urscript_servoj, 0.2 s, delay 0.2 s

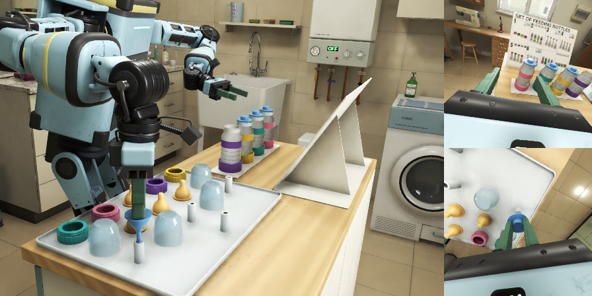R joints 90 91 -86 74 91 -84 -32, 322 -709 111, -2 -1 -100, 26 -97 1, 22. L joints 99 48 -125 138 -28 -69 -70, 437 117 162, 89 -42 -18, -43 -90 -1, 74. Torso joints 497. Base. Camera 509 -1300 416, -8 95 -31, 99 10 5
servoj([1.5749, 1.5901, -1.4941, 1.2847, 1.5955, -1.4580, -0.5659]) # right
rq_move(203) # right
servoj([1.7355, 0.8415, -2.1874, 2.4146, -0.4913, -1.2087, -1.2270]) # left
rq_move(83) # left
set_torso([0.497])
set_base([0.000, 0.000, 0.0000])

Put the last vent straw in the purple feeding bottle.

servoj([1.6375, 1.5955, -1.3867, 1.2998, 1.5477, -1.6214, -0.5562]) # right
rq_move(254) # right
set_base([0.000, 0.000, 0.0003])
